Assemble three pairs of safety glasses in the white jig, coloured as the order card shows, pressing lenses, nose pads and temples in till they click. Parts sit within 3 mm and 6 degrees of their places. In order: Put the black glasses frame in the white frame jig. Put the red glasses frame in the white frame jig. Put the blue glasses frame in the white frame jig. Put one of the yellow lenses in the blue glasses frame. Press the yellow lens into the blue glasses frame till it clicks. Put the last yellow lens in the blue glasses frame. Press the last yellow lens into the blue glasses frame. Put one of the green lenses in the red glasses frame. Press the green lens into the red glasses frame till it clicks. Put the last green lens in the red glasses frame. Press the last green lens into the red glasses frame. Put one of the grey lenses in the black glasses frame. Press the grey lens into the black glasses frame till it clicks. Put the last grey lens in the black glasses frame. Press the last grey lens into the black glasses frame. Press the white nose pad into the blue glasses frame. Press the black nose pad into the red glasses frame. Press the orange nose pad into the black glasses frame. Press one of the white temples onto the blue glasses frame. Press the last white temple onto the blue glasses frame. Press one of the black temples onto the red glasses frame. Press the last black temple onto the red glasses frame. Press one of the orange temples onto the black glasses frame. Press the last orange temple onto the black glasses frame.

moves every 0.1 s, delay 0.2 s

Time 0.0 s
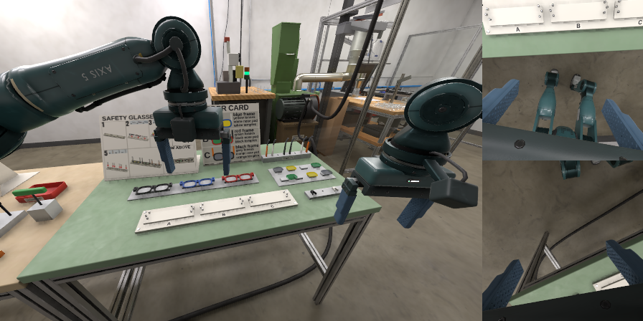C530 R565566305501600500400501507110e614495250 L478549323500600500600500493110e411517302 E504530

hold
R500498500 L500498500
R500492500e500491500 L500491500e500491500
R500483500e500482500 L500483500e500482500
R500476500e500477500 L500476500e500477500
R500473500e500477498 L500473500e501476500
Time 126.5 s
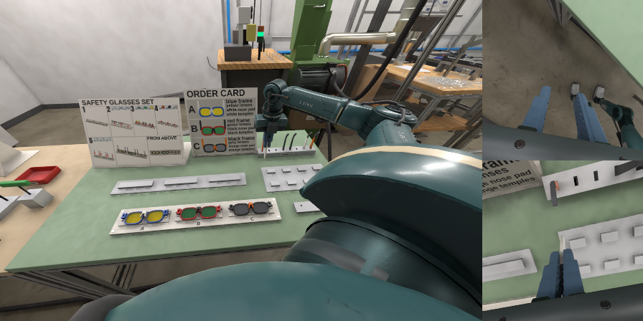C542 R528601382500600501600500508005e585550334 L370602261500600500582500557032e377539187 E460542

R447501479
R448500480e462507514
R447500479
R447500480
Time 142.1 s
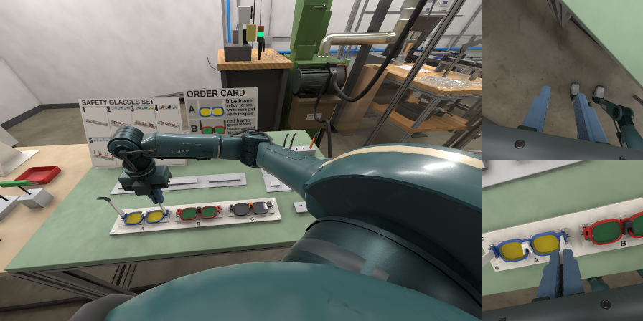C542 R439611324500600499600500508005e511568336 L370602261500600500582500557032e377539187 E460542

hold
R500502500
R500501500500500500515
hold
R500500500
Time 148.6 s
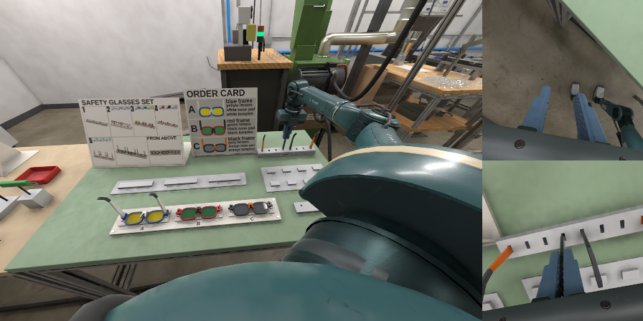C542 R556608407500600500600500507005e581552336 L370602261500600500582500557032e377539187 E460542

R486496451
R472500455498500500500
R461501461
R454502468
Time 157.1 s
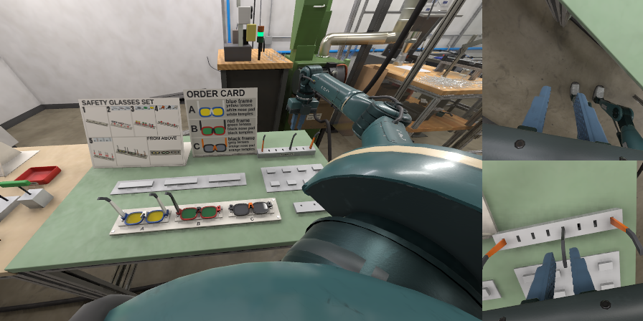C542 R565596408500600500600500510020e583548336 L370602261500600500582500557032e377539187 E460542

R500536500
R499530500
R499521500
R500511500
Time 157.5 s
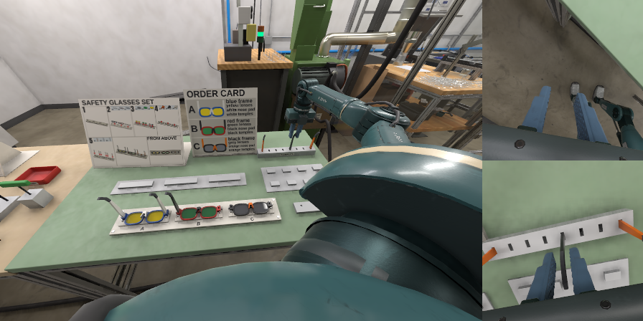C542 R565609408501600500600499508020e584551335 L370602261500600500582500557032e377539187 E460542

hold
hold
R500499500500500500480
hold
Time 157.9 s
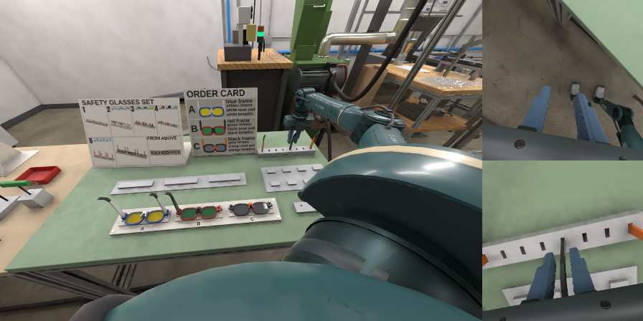C542 R565615407500600500600500508020e583553335 L370602261500600500582500557032e377539187 E460542

hold
hold
hold
hold
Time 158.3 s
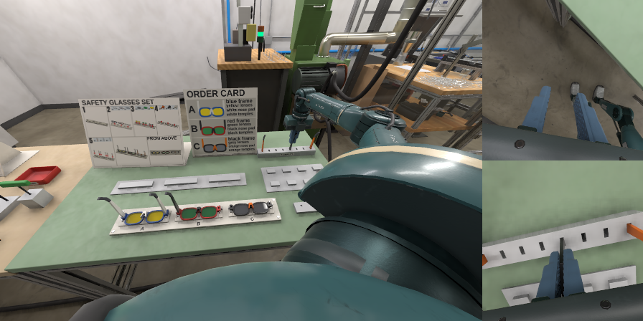C542 R565614407501600500600499508005e583553335 L370602261500600500582500557032e377539187 E460542

R499493500500500501500
R499486500
R499478500
R499475497
R500477483
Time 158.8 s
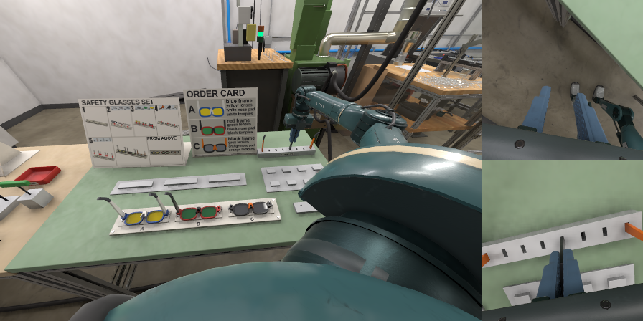C542 R565612408501600500600499508005e583552335 L370602261500600500582500557032e377539187 E460542

R502482467
R497490455
R487496450
R473501452498500500500
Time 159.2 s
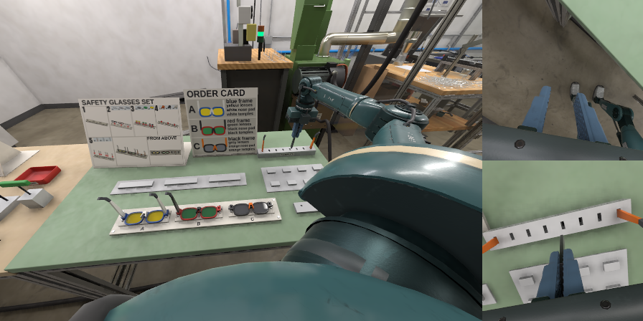C542 R565603401500600501600500508005e591547330 L370602261500600500582500557032e377539187 E460542

R462501458
R456501465
R453501468
R451501470499500500500
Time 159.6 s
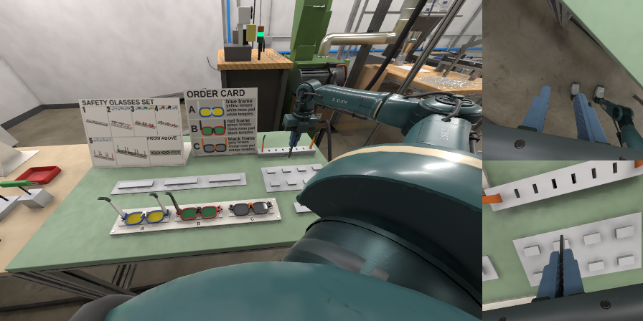C542 R557601385500600501600500508005e600540323 L370602261500600500582500557032e377539187 E460542

R451501472
R450501472499500500500e480514518
R451501473
R451500473
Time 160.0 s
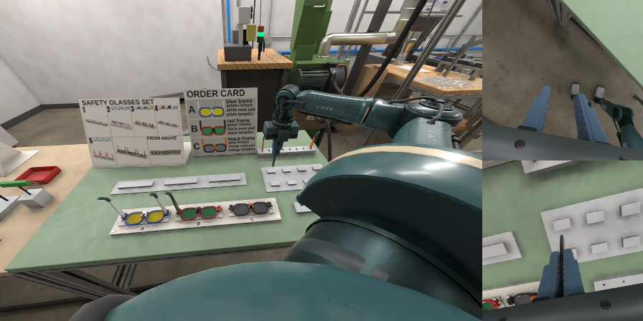C542 R535602370500600500600500508005e595545327 L370602261500600500582500557032e377539187 E460542

R452501473499500500500
R451501472
R452501472
R453502470
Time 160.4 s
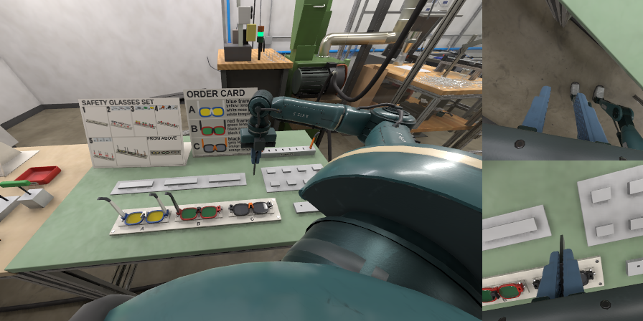C542 R516602360500600500600500508005e584551335 L370602261500600500582500557032e377539187 E460542

R455503468
R460505464499500500500
R467505462e465510507
R479506465
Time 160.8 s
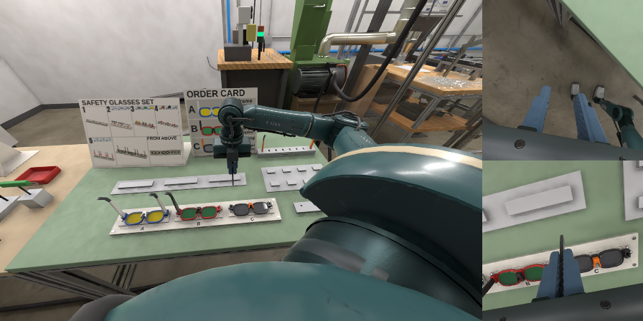C542 R496603348500600499600500507005e567559342 L370602261500600500582500557032e377539187 E460542

R490506472
R497504483
hold
hold
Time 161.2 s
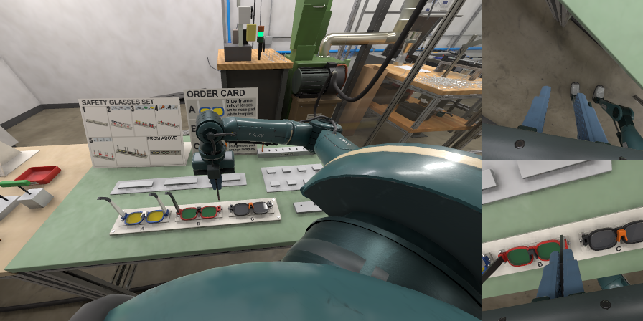C542 R483606332500600499600500507005e556563344 L370602261500600500582500557032e377539187 E460542

hold
R501504494
R502508489
R501507491
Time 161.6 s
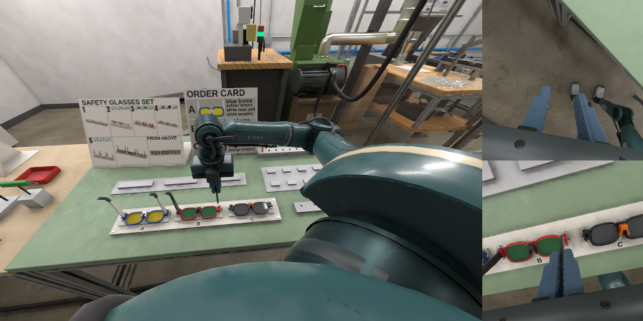C542 R483606331500600499600500507005e556563343 L370602261500600500582500557032e377539187 E460542

R500504496
R500503499
R500504500
R500505501
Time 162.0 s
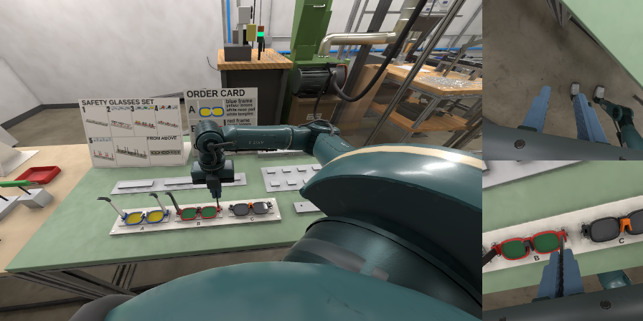C542 R483608328500600499600500507005e556565343 L370602261500600500582500557032e377539187 E460542

R500506501
R500505500
R500504500
hold
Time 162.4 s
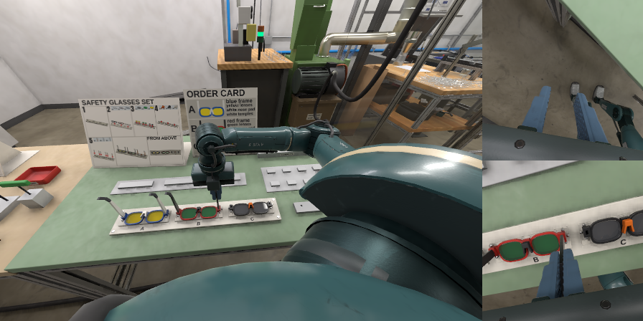C542 R483610328500600499600500508005e556565343 L370602261500600500582500557032e377539187 E460542

hold
R500502500
R500501500500500500515
hold
hold
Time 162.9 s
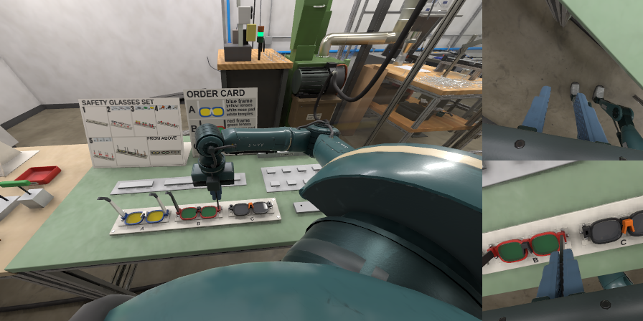C542 R483610328500600499600500508005e556565343 L370602261500600500582500557032e377539187 E460542

hold
hold
hold
R499495510
R499491520
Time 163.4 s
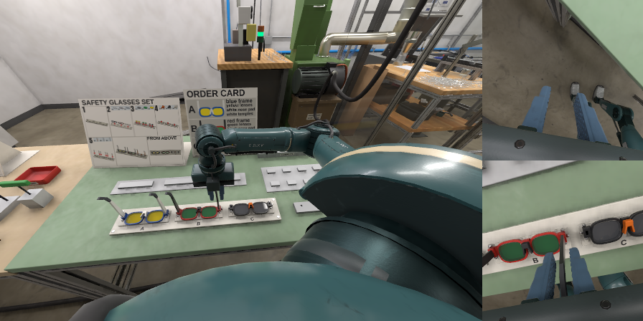C542 R483611328500600499600500508020e556566343 L370602261500600500582500557032e377539187 E460542

R501487530
R506486535
R515486540
R523487542
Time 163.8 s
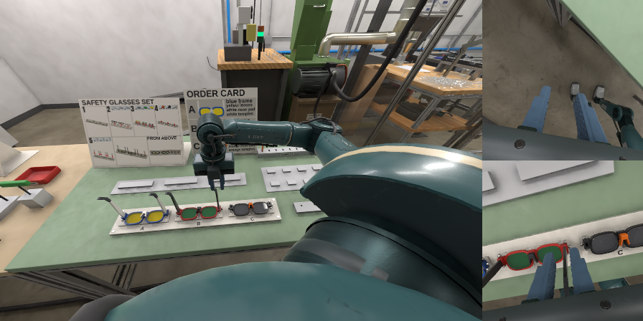C542 R484607337500600499600500508020e557563343 L370602261500600500582500557032e377539187 E460542

R529489542501500501500
R532491540
R535493538501499500500
R537494537
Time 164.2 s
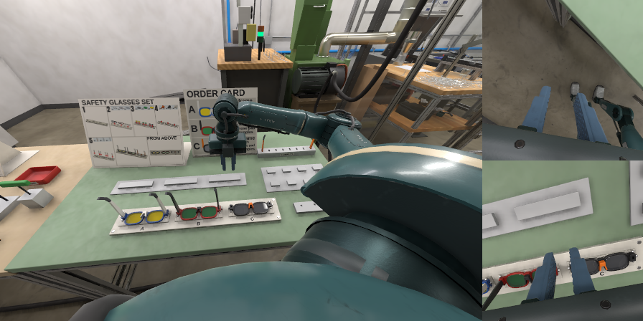C542 R494602354500600499600500508020e565558342 L370602261500600500582500557032e377539187 E460542

R537494536
R536494536
R536495538501499500500
R534495538
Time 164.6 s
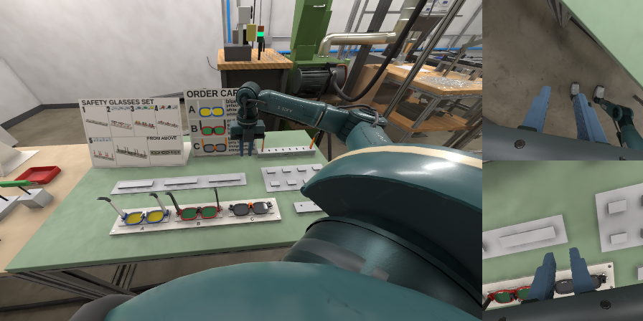C542 R510599369500600499600500508020e576554339 L370602261500600500582500557032e377539187 E460542

R532495541
R527496543501500500500
R522497546
R516498545501499500500
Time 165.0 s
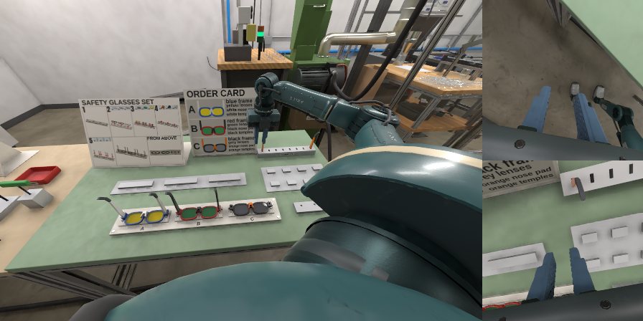C542 R524597386500600499600500509020e580551337 L370602261500600500582500557032e377539187 E460542

R509500538
R503501529
R499500517
hold
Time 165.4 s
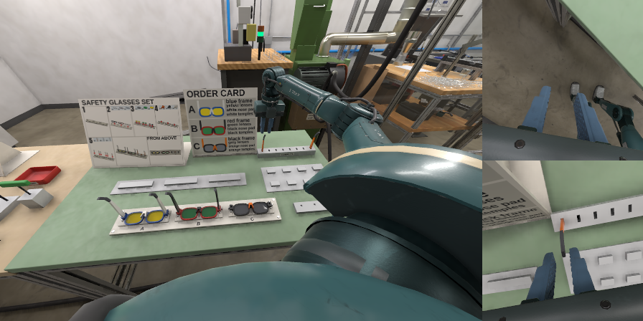C542 R530596401499600499599501510020e573551341 L370602261500600500582500557032e377539187 E460542

R499500500
hold
R500502500
R500512500500501500500
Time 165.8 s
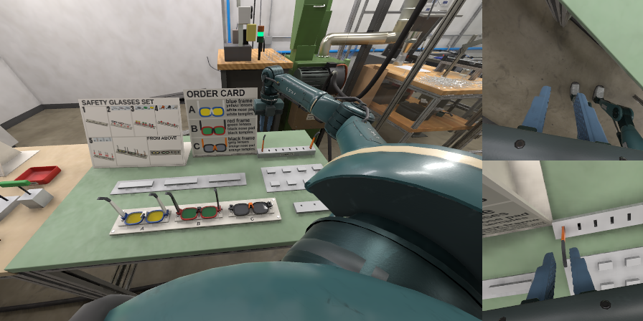C542 R530596405500600500599500510020e569551342 L370602261500600500582500557032e377539187 E460542

R500524499500502500500
R500534499500502500500
R500537500
R499531500500501500500
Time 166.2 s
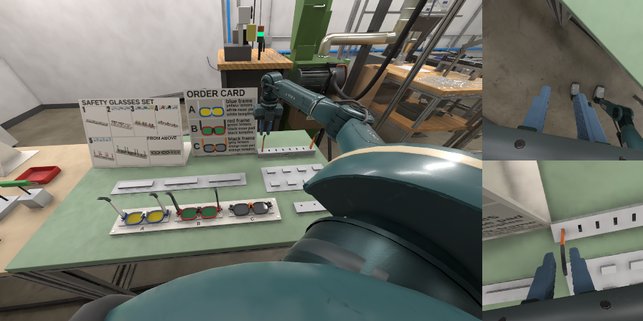C542 R530603405500600500600500508020e570553342 L370602261500600500582500557032e377539187 E460542

R499522500
R500511500
hold
hold
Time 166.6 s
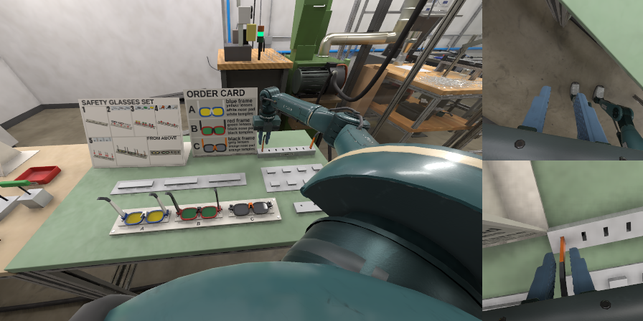C542 R530615405500600500600500507020e569557341 L370602261500600500582500557032e377539187 E460542

R499499500500500500480
hold
hold
hold
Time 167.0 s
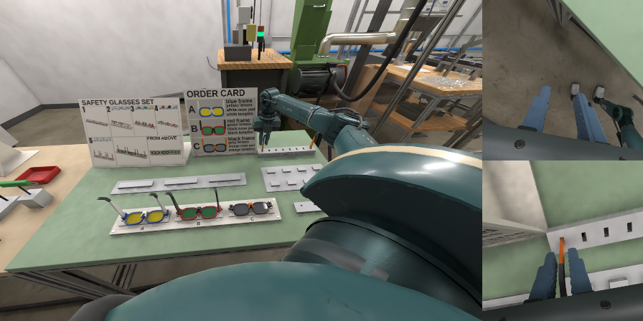C542 R530615405500600500600500507012e569557341 L370602261500600500582500557032e377539187 E460542

hold
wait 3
R500493500
R500486500
R499478500
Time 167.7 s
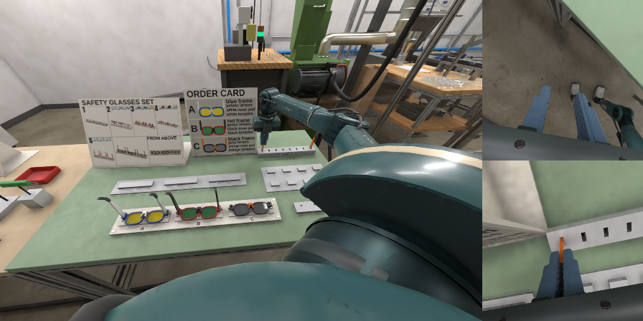C542 R530615405501600500600499507005e569557341 L370602261500600500582500557032e377539187 E460542

R499475497
R501476483
R504483466500500500500
R500490453
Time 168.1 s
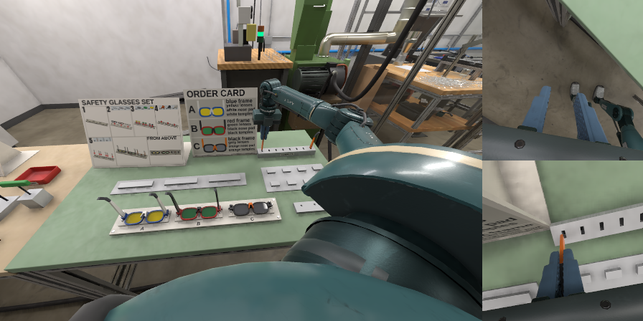C542 R530606404500600500600500507005e570555341 L370602261500600500582500557032e377539187 E460542

R493497448499500500500
R482501447498500500500e519491490
R474501449
R468501452498500500500
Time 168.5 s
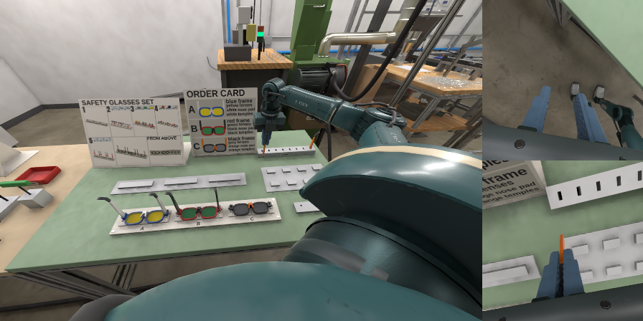C542 R528602385500600501600500508005e583551336 L370602261500600500582500557032e377539187 E460542

R466502454
R464502456
R464502457498500500500
R465503456
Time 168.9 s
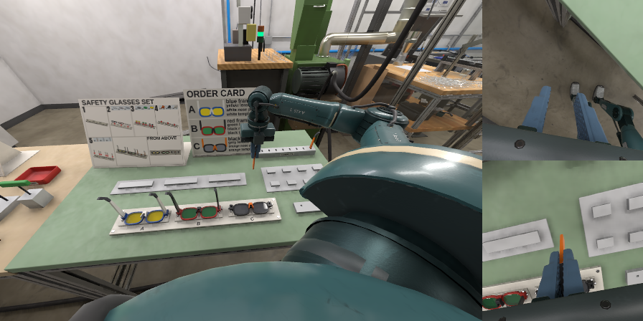C542 R515602365500600500600500508005e583551335 L370602261500600500582500557032e377539187 E460542

R467503454
R472504452499499500500
R477506452
R486507460
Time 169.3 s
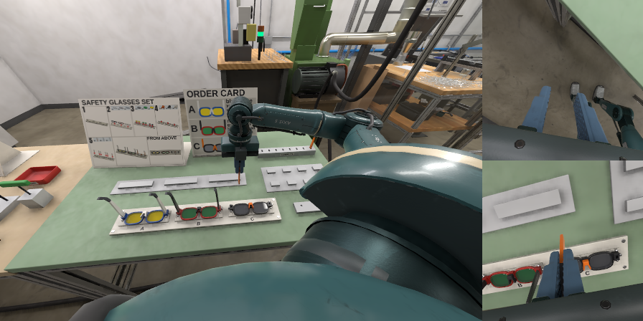C542 R500603347500600498600500508005e575556339 L370602261500600500582500557032e377539187 E460542

R494506470
R499503484
R500501494
hold
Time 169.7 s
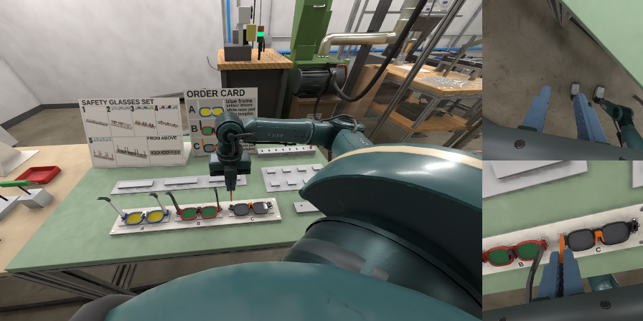C542 R495606332500600498600500508005e568560341 L370602261500600500582500557032e377539187 E460542

hold
R500505495
R500509491
R500508493
R499504498
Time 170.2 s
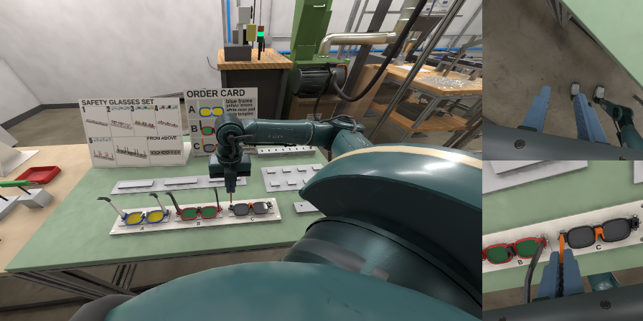C542 R494606330500600498600500508005e568561341 L370602261500600500582500557032e377539187 E460542

R500503499
R500504500
R500506500
R500507500
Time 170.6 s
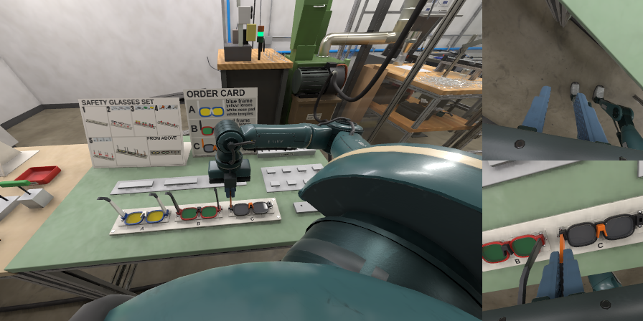C542 R494609329500600498600501508005e568562341 L370602261500600500582500557032e377539187 E460542

R500505500
R500504500
hold
hold
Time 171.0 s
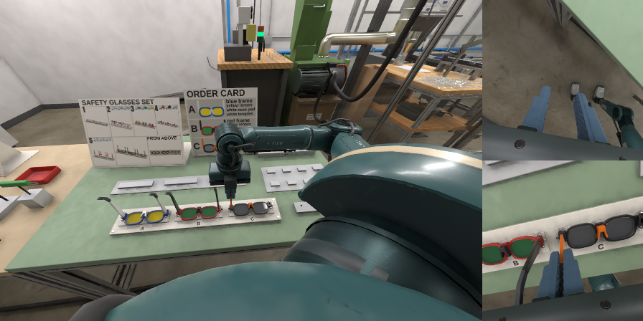C542 R494610329500600498600500508005e568562340 L370602261500600500582500557032e377539187 E460542

R500503500
R500502500500500500515
hold
R500501500
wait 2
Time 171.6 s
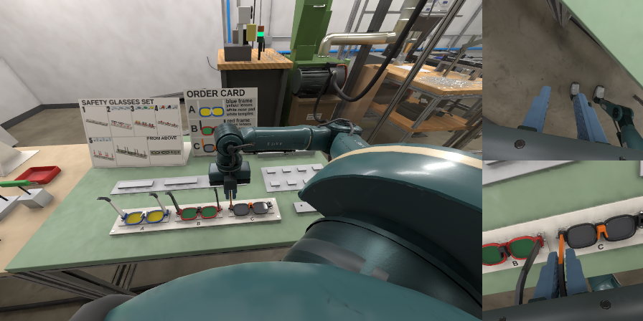C542 R495611328501600498600500509015e568563340 L370602261500600500582500557032e377539187 E460542

hold
R498496510
R498492521
R504487531
